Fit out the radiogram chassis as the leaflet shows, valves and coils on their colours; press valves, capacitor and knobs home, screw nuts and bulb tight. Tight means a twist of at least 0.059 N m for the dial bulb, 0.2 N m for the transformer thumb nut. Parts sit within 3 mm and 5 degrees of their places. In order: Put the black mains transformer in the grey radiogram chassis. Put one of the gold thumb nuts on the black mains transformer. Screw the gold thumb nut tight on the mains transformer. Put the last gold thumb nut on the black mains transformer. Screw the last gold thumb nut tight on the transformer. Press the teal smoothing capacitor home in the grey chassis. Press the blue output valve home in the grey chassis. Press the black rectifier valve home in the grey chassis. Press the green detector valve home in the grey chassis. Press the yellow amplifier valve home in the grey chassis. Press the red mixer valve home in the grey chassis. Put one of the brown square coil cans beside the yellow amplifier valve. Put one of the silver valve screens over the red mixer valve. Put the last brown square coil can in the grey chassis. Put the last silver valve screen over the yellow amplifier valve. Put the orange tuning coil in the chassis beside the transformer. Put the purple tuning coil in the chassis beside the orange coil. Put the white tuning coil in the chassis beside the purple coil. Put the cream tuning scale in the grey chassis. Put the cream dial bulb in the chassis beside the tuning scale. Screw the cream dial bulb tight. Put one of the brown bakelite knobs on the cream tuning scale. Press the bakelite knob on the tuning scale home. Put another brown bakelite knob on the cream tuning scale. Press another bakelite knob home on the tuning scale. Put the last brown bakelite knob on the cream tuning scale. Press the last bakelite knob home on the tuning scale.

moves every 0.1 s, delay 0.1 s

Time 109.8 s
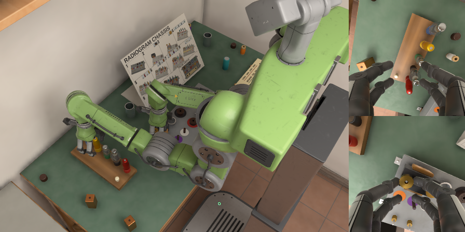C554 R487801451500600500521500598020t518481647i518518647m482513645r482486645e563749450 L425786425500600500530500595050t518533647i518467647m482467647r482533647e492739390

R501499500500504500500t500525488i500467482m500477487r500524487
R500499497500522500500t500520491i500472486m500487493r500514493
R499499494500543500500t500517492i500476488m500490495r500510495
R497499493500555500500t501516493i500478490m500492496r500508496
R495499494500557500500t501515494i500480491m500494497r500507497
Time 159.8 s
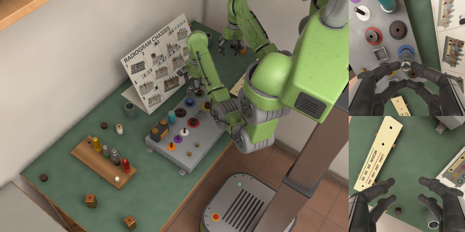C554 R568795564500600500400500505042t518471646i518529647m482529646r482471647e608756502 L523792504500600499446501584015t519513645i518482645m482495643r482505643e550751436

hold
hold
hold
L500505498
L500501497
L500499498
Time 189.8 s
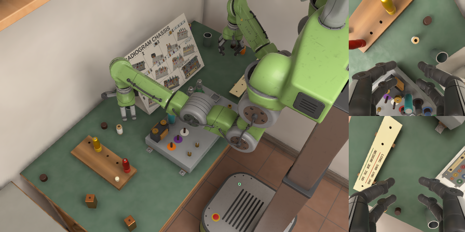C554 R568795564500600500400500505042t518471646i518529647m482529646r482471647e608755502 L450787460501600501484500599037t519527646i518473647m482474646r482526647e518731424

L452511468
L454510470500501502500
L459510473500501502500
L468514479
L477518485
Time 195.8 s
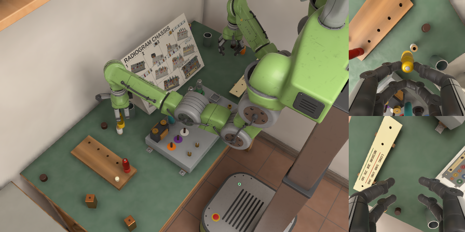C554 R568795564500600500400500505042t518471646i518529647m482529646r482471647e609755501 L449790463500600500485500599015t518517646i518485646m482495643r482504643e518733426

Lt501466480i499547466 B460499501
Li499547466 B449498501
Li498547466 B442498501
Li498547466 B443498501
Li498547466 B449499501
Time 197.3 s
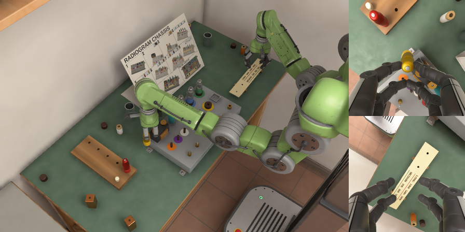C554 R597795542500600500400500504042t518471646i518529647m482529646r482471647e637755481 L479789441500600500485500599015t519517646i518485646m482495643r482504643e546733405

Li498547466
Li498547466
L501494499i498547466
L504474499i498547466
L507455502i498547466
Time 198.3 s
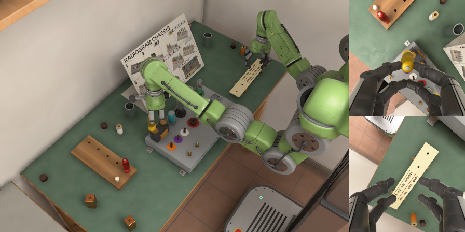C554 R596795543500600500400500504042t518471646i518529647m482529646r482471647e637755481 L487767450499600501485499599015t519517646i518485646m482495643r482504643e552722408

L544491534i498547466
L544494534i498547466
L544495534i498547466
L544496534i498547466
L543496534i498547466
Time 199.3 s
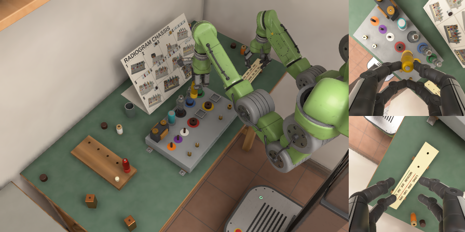C554 R596795543500600500400500504042t518471646i518529647m482529646r482471647e637755481 L530762486500600499486501599015t519517646i518485646m482495643r482504643e568722423

L535525527i498547466e512511513
L525537519i498547466
L515542511i498547466
L507540504i498547466
L503535500i498547466
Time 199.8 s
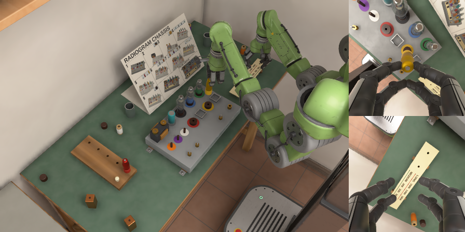C554 R597795543500600500400500504042t518471646i518529647m482529646r482471647e637756481 L544777498500600499486501599015t519517646i518485646m482495643r482504643e573731428

L500525498i498547466
L500516498i498547466
L500507498i498547466
Li498547466
Li498547466
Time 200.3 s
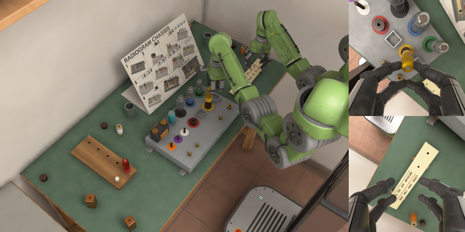C554 R597795543500600500400500504042t518471646i518529647m482529646r482471647e637756481 L544787498501600500486500599015t519517646i518485646m482495643r482504643e573736427

Li498547466
Li498547466
Li498547466
L500499497i498547466
L499499497i499547466
Li499547466
Li499547466
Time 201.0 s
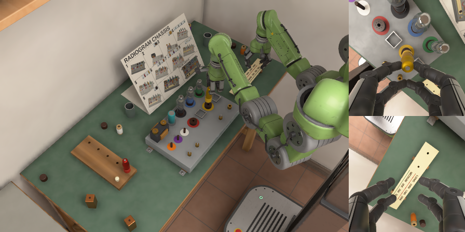C554 R597795543500600500400500504042t518471646i518529647m482529646r482471647e637756481 L544787497500600500486500599015t519517646i518485646m482495643r482504643e573736427

Li499547466
Li499547466
L501500498i499547466
L503502497i499547466
L503505496501500500500i499547466
L502507497i499547465
L501507497i499547465
L501506498i499547465
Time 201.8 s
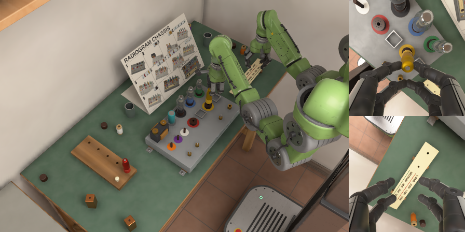C554 R597795543500600500400500504042t518471646i518529647m482529646r482471647e637756481 L545789497500600501486499599015t519517646i518485646m482495643r482504643e574737425

L501505498i499547466
L501504499i499547465
L500504499i499547465
L500506498t500466481i499547465
L500506498i499547466
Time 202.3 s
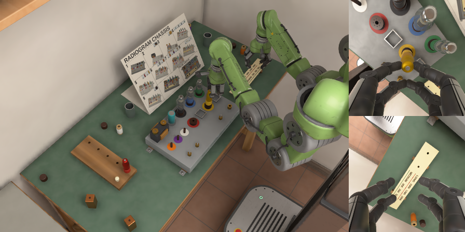C554 R597795543500600500400500504042t518471646i518529647m482529646r482471647e637756481 L545792497500600501486499599015t519517646i518485646m482495643r482504643e574739425

L500505498500500500500i499547466
Li499547466
Li499547466
Li499547466
L501505498i499547466
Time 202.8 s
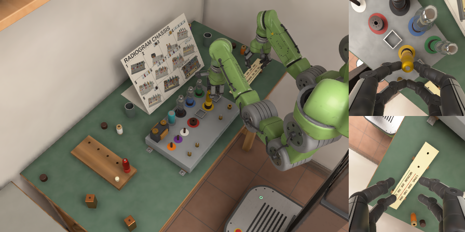C554 R597795543500600500400500504042t518471646i518529647m482529646r482471647e637756481 L545793497500600501486499599015t519517646i518485646m482495643r482504643e574739425

L501510498i499547466
L501513497i499547466
L501516497i499547466
L501516497t499465480i500546468
L500513497
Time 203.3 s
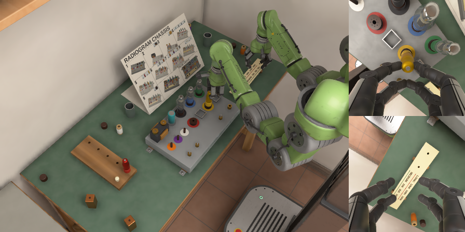C554 R597795543500600500400500504042t518471646i518529647m482529646r482471647e637756481 L545794497499600502486498599015t519517646i518485645m482495643r482504643e574740425

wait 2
L501511497
L501507497
L501503497
L501500497
L501498497
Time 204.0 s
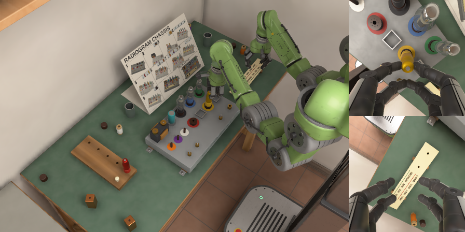C554 R596795543500600500400500504042t518471646i518529647m482529646r482471647e637756482 L545794497499600501486499599015t519517646i518485645m482495643r482504643e574740425

L501497497
hold
hold
hold
L500499499t500473486i500538477m500529480r500471480
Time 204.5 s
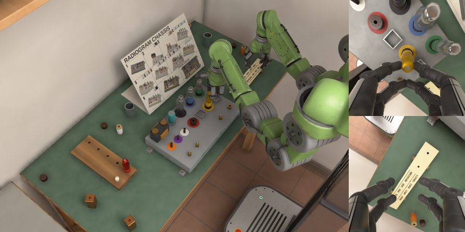C554 R597795543500600500400500504042t518471646i518529647m482529646r482471647e637756481 L545794497500600501486499599015t518517646i518485646m482495643r482504643e574740425

Lt500490497i500515495m500511495r500489495
Lt500501500i500500501m500500501r500500501
Lt500501500i500499500m500499500r500501500
L500499498t500501499i500499499m500499499r500501499
L500495498t500501499i500499499m500499499r500501499
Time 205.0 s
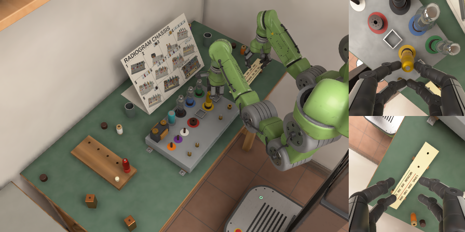C554 R597795543500600500400500504042t518471646i518529647m482529646r482471647e637756481 L545794497500600501486499599021t518520646i518483646m482493644r482507644e574740425

L499476497t500505499i500495499m500493500r500507500
L497456495t500509500i500491500m500485502r500516502
L489449489t500507501m500484503r500516503
L480456481t500502501r500512502
L469472471m500494501
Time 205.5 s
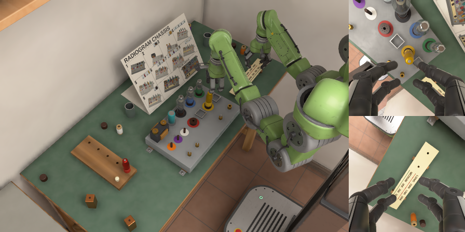C554 R597795543500600500400500504042t518471646i518529647m482529646r482471647e637756481 L541776493500600502486498599037t518528646i518474646m482477646r482523646e572731424

L462489465
L458503461m500498500r500502500
L456509460
L456511460
L457512461
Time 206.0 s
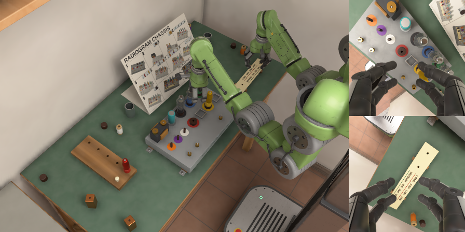C554 R596795543500600500400500504042t518471646i518529647m482529646r482471647e637756481 L520776474501600501486499599037t518527647i518474646m482474646r482526646e566731414

L458512461
L458512461
L457511461
L456511461
L457512461
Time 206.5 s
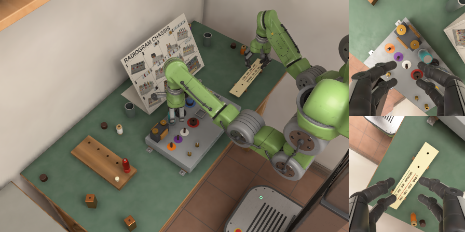C554 R596795543500600500400500504042t518471646i518529647m482529646r482471647e637756481 L498782454501600501486499599037t518527647i518474646m482474646r482527646e558733407

L457512461
L457511461
L458511460499500501500e476494491
L458511461
L458511462
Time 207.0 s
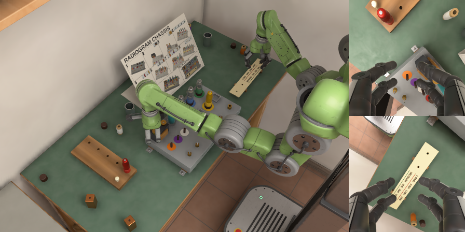C554 R596795543500600500400500504042t518471646i518529647m482529646r482471647e637755481 L476788434501600500486500599037t518527647i518474646m482474646r482527646e546731402

L460511464
L465511468
L473515475
L480519482
L490519490
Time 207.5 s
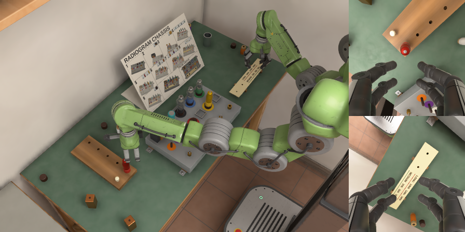C554 R596795543500600500400500504042t518471646i518529647m482529646r482471647e637755481 L460796419501600500486500599037t518527647i518474646m482474646r482527646e533730397

L497515496
L501508499
L501502500
hold
hold
hold
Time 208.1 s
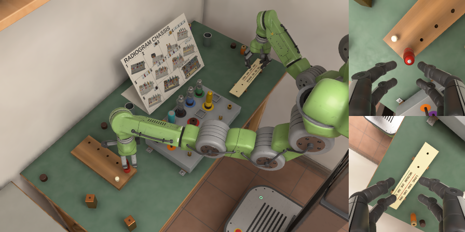C554 R596795543500600500400500504042t518471646i518529647m482529646r482471647e637755481 L458801418500600500486500599037t518527647i518474646m482474646r482527646e532731397

hold
L502499500
L503499501
hold
hold
hold
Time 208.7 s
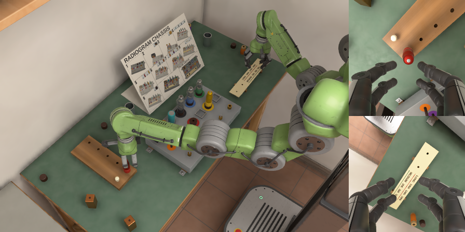C554 R596795543500600500400500504042t518471646i518529647m482529646r482471647e637755481 L459801419500600500486500599037t518527647i518474646m482474646r482527646e533731397

L499506501500499500500
L498513502
L499515502
L500512501
L501507500
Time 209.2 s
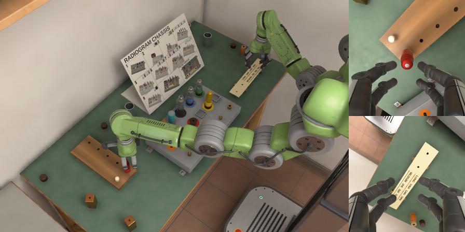C554 R596795543500600500400500504042t518471646i518529647m482529646r482471647e637755481 L458806419501600500485500599037t518527647i518474646m482474646r482527646e531732398

hold
hold
hold
Lt500497500i500502500m500502500r500498500
Lt500495500i500504500m500504500r500496500
Lt500495500r500496500
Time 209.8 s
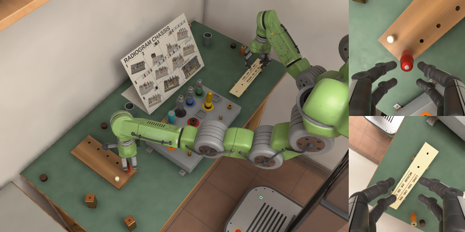C554 R596795543500600500400500504042t518471646i518529647m482529646r482471647e637755481 L458807419500600500485500599034t518525647i518475646m482475646r482526646e531733398

Lt500495500i500504500m500504500r500496500
Lt500495500i500504500m500504500r500496500
Lt500495500m500504500r500496500
Lt500495500i500504500m500504500r500496500
Lt500498500m500504500r500496500
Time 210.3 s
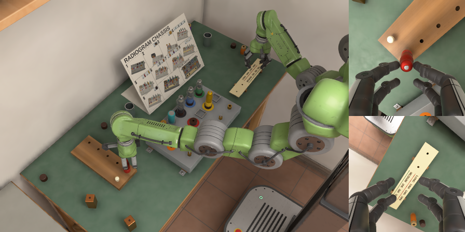C554 R596795543500600500400500504042t518471646i518529647m482529646r482471647e637755481 L458807419500600500485500599021t518517647i518480646m482481646r482520646e531733398

Lt500501499i500499500m500504500r500496500
Lm500504500r500496500
Lm500504500r500496500
Lt500501500m500504500r500496500
Lm500504500r500496500
Lt500494498i500510497m500508496r500491496
